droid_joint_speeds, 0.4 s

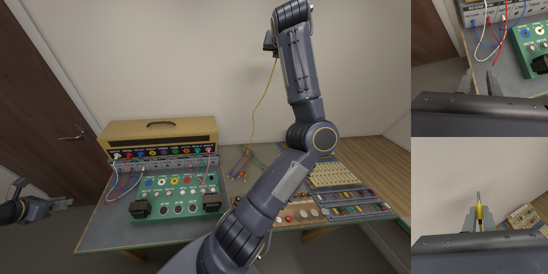R joints 88 28 127 48 -113 90 27, 337 -690 654, 38 -80 -47, -90 -43 0, 13. L joints 54 63 84 86 -64 63 -27, 588 220 205, 35 -49 -80, -81 -59 0, 28. Torso joints 558. Base. Head -40 41. Camera 37 -55 760, 58 -48 -66, -64 -77 0

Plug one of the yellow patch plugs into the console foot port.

[0.00, 0.00, 0.00, 0.00, 0.00, 0.00, 0.00, 1.00, 0.00, 0.00, 0.00, 0.00, 0.00, 0.00, 0.00, 0.75, 0.000, 0.000, 0.000, 0.000, 0.00, 0.00]
